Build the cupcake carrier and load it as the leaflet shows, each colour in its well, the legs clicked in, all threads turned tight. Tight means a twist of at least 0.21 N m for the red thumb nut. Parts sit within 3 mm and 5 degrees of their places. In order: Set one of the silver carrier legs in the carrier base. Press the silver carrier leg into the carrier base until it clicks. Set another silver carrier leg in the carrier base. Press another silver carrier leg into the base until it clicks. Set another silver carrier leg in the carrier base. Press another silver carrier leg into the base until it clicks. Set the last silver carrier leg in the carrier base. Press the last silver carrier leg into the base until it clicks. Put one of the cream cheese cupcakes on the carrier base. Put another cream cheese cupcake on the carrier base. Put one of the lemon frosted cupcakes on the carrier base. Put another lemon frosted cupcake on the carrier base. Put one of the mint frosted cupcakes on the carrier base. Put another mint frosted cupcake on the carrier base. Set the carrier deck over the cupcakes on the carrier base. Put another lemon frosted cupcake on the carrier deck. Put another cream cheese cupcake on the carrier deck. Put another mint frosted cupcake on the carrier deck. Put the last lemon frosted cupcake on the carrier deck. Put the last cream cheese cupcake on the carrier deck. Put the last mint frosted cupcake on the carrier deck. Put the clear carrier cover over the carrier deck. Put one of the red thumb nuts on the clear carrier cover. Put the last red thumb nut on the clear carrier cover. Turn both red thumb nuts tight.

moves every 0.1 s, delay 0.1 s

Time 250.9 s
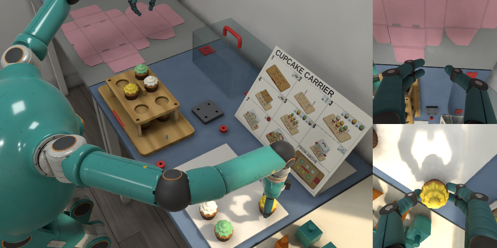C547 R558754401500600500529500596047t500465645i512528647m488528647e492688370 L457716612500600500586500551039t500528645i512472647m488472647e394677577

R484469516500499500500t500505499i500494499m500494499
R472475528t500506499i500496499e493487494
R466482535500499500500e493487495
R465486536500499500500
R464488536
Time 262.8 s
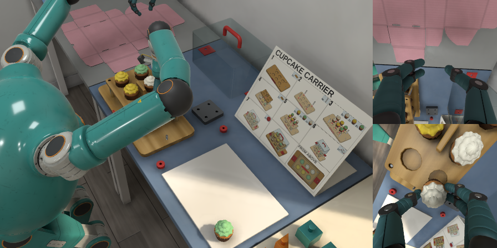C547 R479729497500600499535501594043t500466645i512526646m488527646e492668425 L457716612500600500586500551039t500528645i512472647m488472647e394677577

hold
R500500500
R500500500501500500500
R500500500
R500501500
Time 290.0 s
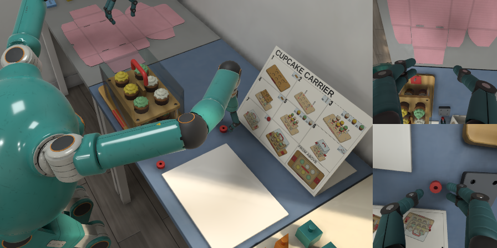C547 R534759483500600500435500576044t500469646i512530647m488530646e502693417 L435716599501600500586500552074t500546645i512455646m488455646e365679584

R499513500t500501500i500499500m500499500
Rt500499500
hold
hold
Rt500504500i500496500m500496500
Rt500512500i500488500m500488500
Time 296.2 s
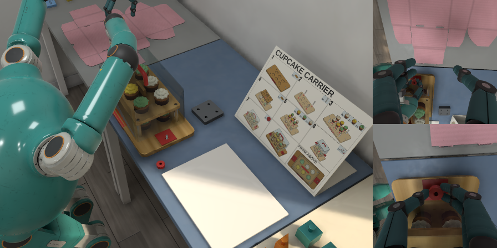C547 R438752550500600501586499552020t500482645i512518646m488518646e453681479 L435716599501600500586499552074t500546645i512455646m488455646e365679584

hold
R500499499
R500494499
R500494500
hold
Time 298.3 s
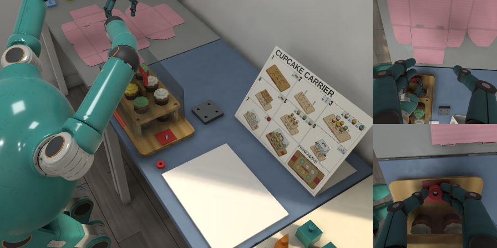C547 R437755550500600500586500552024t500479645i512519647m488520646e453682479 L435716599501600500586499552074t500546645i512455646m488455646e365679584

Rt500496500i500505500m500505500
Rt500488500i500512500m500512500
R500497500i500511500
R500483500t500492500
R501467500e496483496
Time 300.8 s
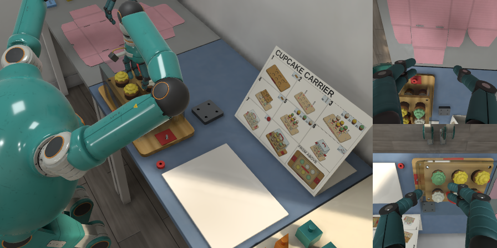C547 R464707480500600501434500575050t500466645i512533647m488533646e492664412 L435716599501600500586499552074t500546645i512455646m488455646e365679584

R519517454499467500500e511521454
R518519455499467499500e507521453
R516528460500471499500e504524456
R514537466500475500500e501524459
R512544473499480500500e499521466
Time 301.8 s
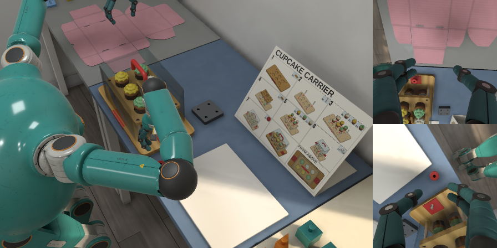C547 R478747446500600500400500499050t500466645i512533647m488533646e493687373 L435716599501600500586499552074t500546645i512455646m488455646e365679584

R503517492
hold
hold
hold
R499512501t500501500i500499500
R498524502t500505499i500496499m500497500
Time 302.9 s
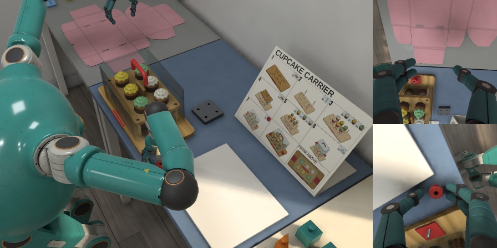C547 R477762444499600500400499494038t500473644i512528646m488528646e494693373 L435716599501600500586499552074t500546645i512455646m488455646e365679584

Rt500497501m500501501
Rt500503500i500497500m500497500 Lt500504500i500496500m500496500
Rt500512500i500489500m500488500 Lt500513500i500488500m500488500
Ri500489500m500488500 Li500488500m500488500
Rt500511500i500489500m500488500
Rt500501500i500499500m500499500
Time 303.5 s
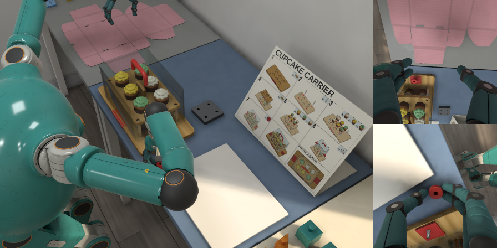C547 R477762444500600500400500494023t500480646i512520646m488520647e494693373 L435716599501600500586499552096t500557646i512444647m488444647e365679584

Rt500505498i500498499m500497498
Rt500510495i500494497m500493496
Rt500512495i500492497m500491496
R500498500t500513495i500491497m500489497 L500501498
R501485503500498499500t500512496i500491497 L500508489
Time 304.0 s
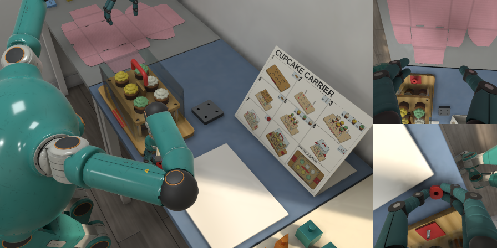C547 R478762444500600500400500495020t500482645i512519646m488520646e494693373 L435716599501600500586499552099t500559645i512442646m488443647e365679584

R502469507500496499500 L499516477
R503460515500492500500 L499522468
R505457524500488501500 L499525462
R507458529500486500500 L499527460
R507458531500485500500 L499527460
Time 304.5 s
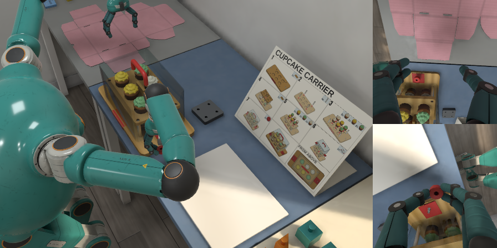C547 R480744452500600500402500480020t500482645i512519646m488519647e497687381 L435727584501600501586499552099t500559645i512442646m488443647e360681585

R507458531500485500500e506486533 L498527460
R507460531500485500500e503483535 L498527460
R507466530500485500500e503489534 L499527460
R507478528500486500500e502493531 L499526462
R505508518500491500500e503505518 L499521468e511500500
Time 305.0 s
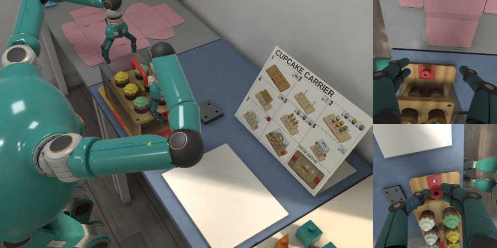C547 R484723469500600500411500454020t500482645i512519646m488519647e499681399 L434742562501600501586499552099t500559645i512442646m488442647e363683586

R502537507e505516505 L499516475
R500551501 L500509486
R500551500 L500503496
R500543500
R500533500 L500500501500500501500
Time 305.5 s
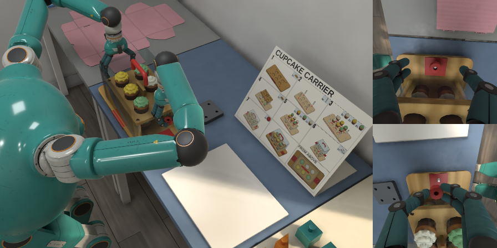C547 R485744472500600500414500449020t500482645i512519646m488519647e502691400 L434747553501600500586499552099t500559645i512442646m488442647e366683585

R500518500
hold
hold
R500500500
hold
R498501499
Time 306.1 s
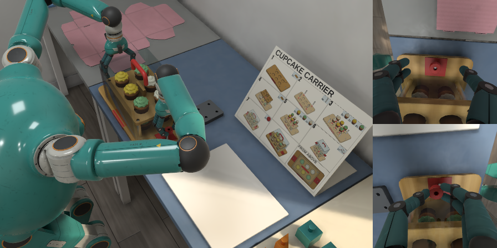C547 R485750472500600500414500449020t500482645i512519646m488519647e502694400 L434747553500600500586500552099t500559645i512442646m488442647e367683585

R496503497
R496503496
R497503497
R497504499
R498505500
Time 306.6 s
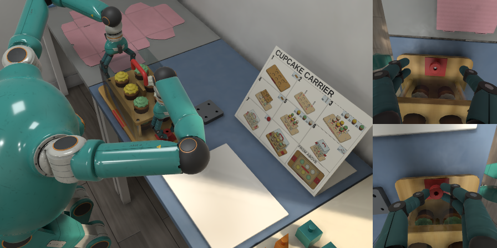C547 R483752471500600500414500449020t500482645i512519646m488519647e502694399 L434747553500600500586500552099t500559645i512442646m488442647e366683585

R500504501
R501504500
hold
R500501500
hold
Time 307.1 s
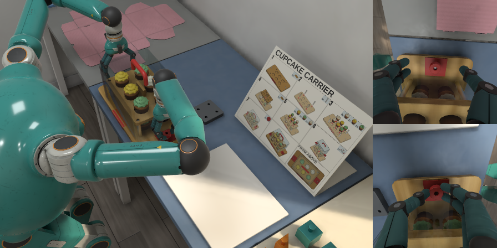C547 R483754471500600500414500449020t500482645i512519646m488519647e502695399 L434747553500600500586500552099t500559645i512442646m488442647e366683585

hold
R500502500t500506498i500495499m500494498 L496503495496505497500
R500504500t500501500i500499500m500499500 L491507491492509495500
R500504500t500499500i500501500m500502500 L489510490490511495500
R500503500t500497500i500503500m500503500 L490510491491510496500
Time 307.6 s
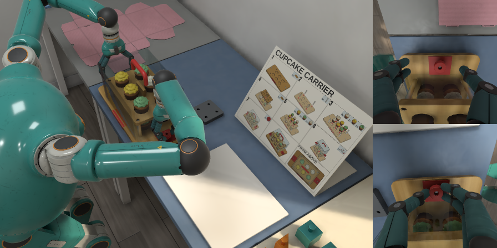C547 R483755471500600500414500449022t500481646i512520647m488521647e502696399 L431750550505599491591500542099t500559645i512442646m488442647e360685586

Rt500496500i500504500m500504500 L493512493494507497500
Rt500491500i500508500m500508500 L495513495496504499500
Rt500484500i500516500m500515500 L495510497
Rt500478500i500522500m500521500 L495506498
R498500498501498500500t500474500i500526500m500525500e499495496 L497503499
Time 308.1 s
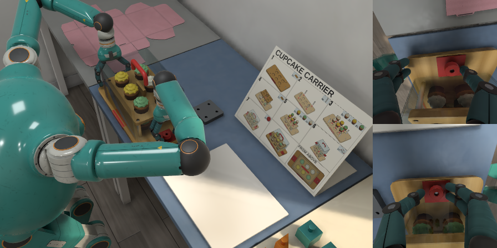C547 R483755471500600500414500449054t500464646i512535647m488536647e502696399 L428755547506599484594500535099t500559645i512442646m488442647e356687586

R496500496503496501500t500477500i500523500m500522500e498496492
R495501494504496502500m500514499
R494501494504495503500
R494501494504495503500
R494501494504495503500
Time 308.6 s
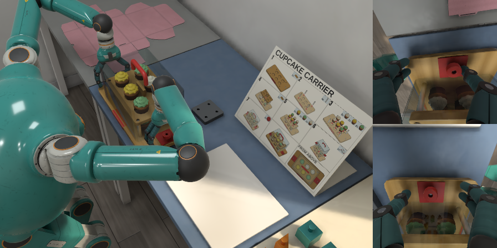C547 R480756468496600506419500442099t500442646i512558647m488557647e501696393 L427756547506599484594500535100t500559645i512442646m488442647e356687586

R494501494504495503500t500499500
R494501494504495503500
R494501495504495503500
R495501495503496503500
R495500496
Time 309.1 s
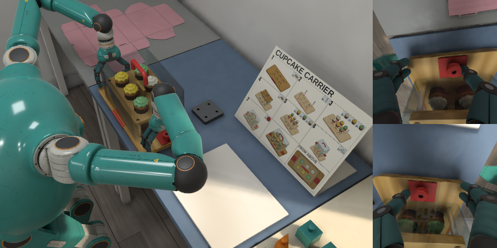C547 R476756465489599513424500435100t500441646i512558647m488558646e500697386 L427756547506599484594500535100t500559645i512442646m488442647e356687586

R496500496
R498500498500499500500
hold
R500501500500500500500
hold
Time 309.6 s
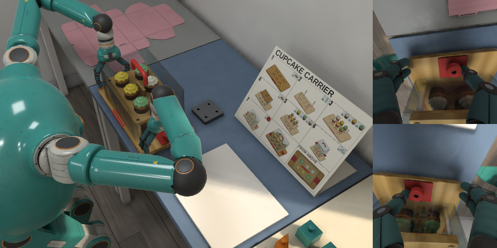C547 R475756464489599513425500434100t500441646i512558647m488558646e500697385 L427756547506599484594500535100t500559645i512442646m488442647e356687586

R500500499 L499500498
R503500493 L499500492
R504500485 L498500486
R500500482 L494500484
R494499483 L488499486
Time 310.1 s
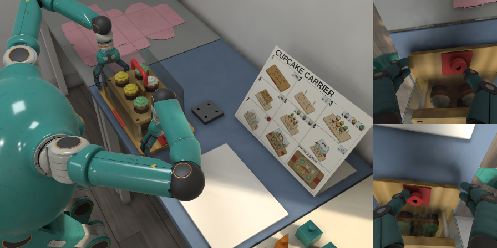C547 R476756459489599513425500434100t500441646i512558647m488558646e498696379 L426756542506599484594500535102t500561645i512442646m488442647e357687586

R488499488 L484500492t500497501
R484500493 L481500499
R482500500 L482500507t500495501
R481500507t500502500 L485500514
R484500516 L492501519t500499500
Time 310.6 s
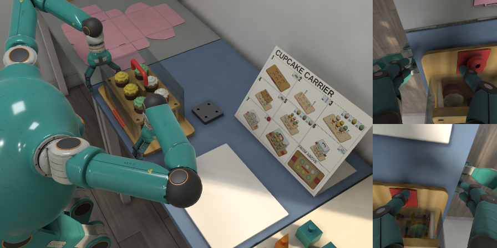C547 R468756456489599513424500435098t500443646i512558647m488558646e497695378 L418755542506599484594500534096t500556646i512442646m488442647e348686585

R492500521 L499501522
R501500520t500496499e507501521 L507501519t500503499
R508500518t500494499e505501516 L513501514t500505499
R515500514t500492499e503502508 L517500508t500507499
R520501508t500490499e500500503 L520500502500500499500t500509499
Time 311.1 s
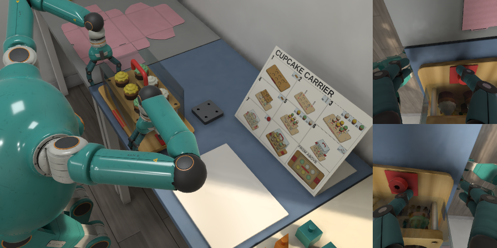C547 R468756465489599513425500434095t500446646i512558647m488558646e500697388 L420756551505599484593501536093t500552646i512442646m488442647e348686585

R522501500t500491498 L520500493t500510499
R520501492t500494499 L517499485t500510499
R513501487t500499500 L509499482t500505499
R507499485t500503501 L501500482t500501500
R500499484 L494500485t500497500
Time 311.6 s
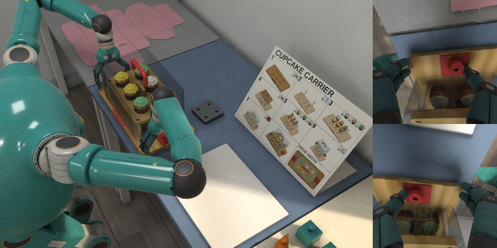C547 R476756462489598513425500434104t500437645i512558647m488558646e499696383 L427756545506599484594500535104t500563645i512442646m488442647e356687586

R494500484 L489500487t500496501
R489500488t500502500 L485500492
R484500493 L482500499t500495501
R482500500t500502500 L483500507
R482500507t500504501 L485501514t500496500
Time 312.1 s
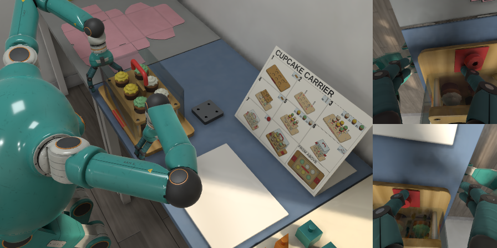C547 R471756455489599513424500436102t500439645i512558647m488558646e496695376 L420755540506598484594499534099t500558646i512442646m488442647e351686585

R484500516 L491501519
R491500521 L498501522t500501500
R500500521t500497499 L507501519t500503500
R507501518t500494499 L513500514t500504500
R515501514t500492499 L518500508t500507499
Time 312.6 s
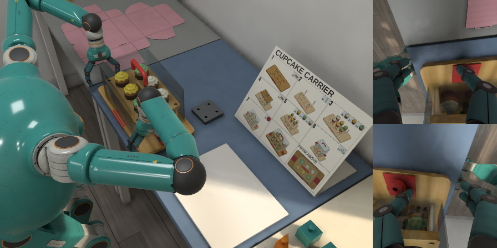C547 R466756464489599513425500434093t500448646i512558647m488558646e500697387 L419756550506598484594500535093t500552646i512442646m488442647e346686585

R520501508t500490499 L520500502t500509499
R521501500t500490498 L520500493t500510498e520499503
R520500492t500493498e496495487 L517500485t500509499e521497502
R514500486t500498499 L509499482t500505499
R508499485t500502501 L501500483t500499500
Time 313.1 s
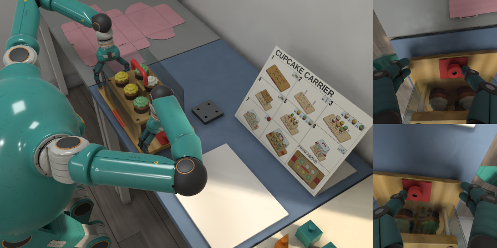C547 R476756463489599513425500434104t500437644i512558647m488558646e499696383 L427756546506598484594500535103t500563645i512442646m488442647e356686586

R500500484t500504501 L494501484t500497500
R494500484 L489500487t500496501
R488500488 L485499493
R484500493 L481500499
R482500500 L482501506t500496501
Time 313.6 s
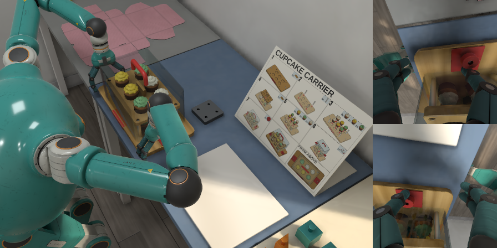C547 R472756456489599513424500435102t500439645i512558647m488558646e496695376 L421756540507598484594499534102t500562645i512442646m488442647e353686586

R482500507 L485501514t500496501
R485499516t500502501 L491501520t500498500
R491500521t500499500 L498501522
R500500521t500497500 L507501519t500503499
R508500518t500494499 L513500514t500504499
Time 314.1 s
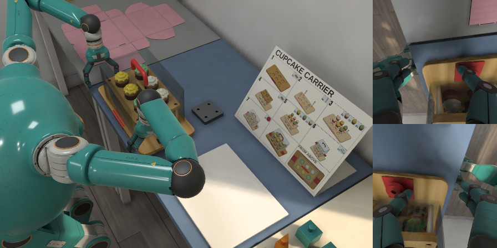C547 R466756462489599513425500434094t500447646i512558647m488558646e500697385 L418756548506598484594500535094t500553646i512442646m488442647e345686584

R515500514t500492499 L518500507t500506499
R520501508t500490498 L520500501t500508499
R521501500t500490498e498497494 L520500493t500509499
R520501494 L517499487t500508499
R511500495 L509499490t500504500
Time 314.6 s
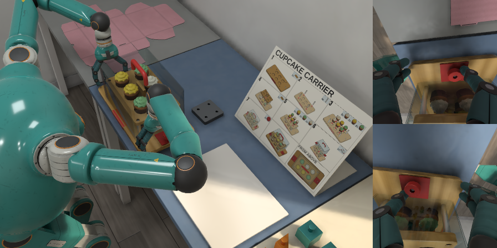C547 R475756465489599513425500434104t500437645i512558647m488558646e500697385 L427756548506598484593500536102t500561645i512442646m488442647e355687586

R503500498t500502501 Lt500499500
Rt500504501 L500500500t500497501
hold
R501500499 L500500498
R503500493 L500500492t500499500
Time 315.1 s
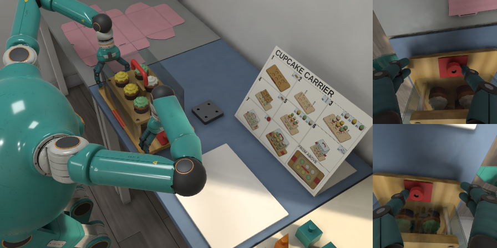C547 R476756464489599513425500434101t500440646i512558647m488558646e500697384 L427756547506598484594500535101t500560646i512442646m488442647e356687586

R504500486 L498500486
R500500483 L494500484
R494500483 L488500486t500498500
R488500488 L484500493
R483500493 L482500499t500497500
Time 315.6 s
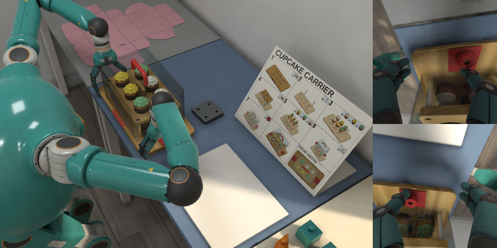C547 R474756456489598513425500434101t500440645i512558647m488558646e496695376 L423756540507598484594499535102t500561645i512442646m488442647e355686586

R482500500t500501500 L483501507
R481500507 L485501514
R484500516t500503500 L491501519t500499500
R491500521 L499501521t500502500
R501500521t500497500 L507500518
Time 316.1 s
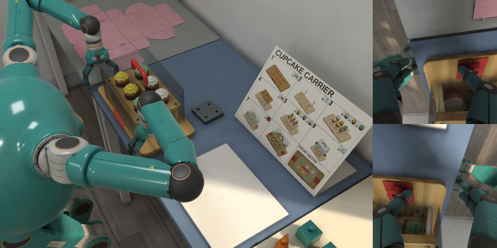C547 R466756460489599513424500435095t500446646i512558647m488558646e499696383 L417756546506598484594500535095t500555646i512442646m488442647e345686584

R508500518t500494500 L513500514t500505500
R514501514t500492499e503499508 L518500508
R520501508t500490499 L521500502t500508499e520498503
R521501500t500491498 L520499493t500509499
R520501492t500494499 L517499485t500508499
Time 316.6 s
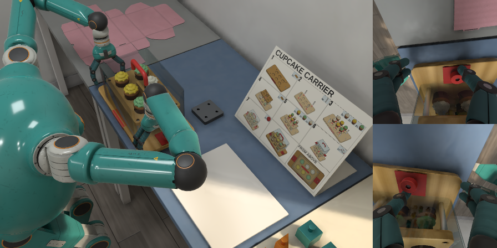C547 R473756466489599513425500434102t500439645i512558647m488558646e500697387 L425756550506598484593500536100t500560645i512442646m488442647e352686586

R514500487t500498500 L509500482t500504499
R507499485t500502500 L501500483t500499500
R500500484t500504501 L494500484t500497500
R494500484 L489500487
R488500488 L484500492t500497501
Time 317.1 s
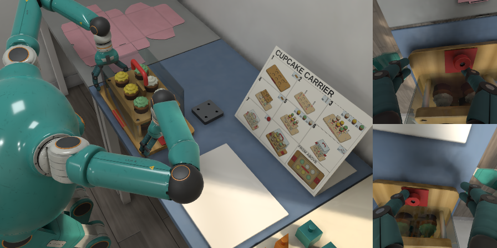C547 R475756458489598513425500434101t500440645i512558647m488558646e497695377 L425756541507599484594499535102t500562645i512442646m488442647e356686586

R484500493t500501500 L482500499t500497501
R482500500 L482500507t500496501
R481499507t500503500 L485500514t500496501
R484499516t500503500 L491501519t500498500
R491500521 L499501521
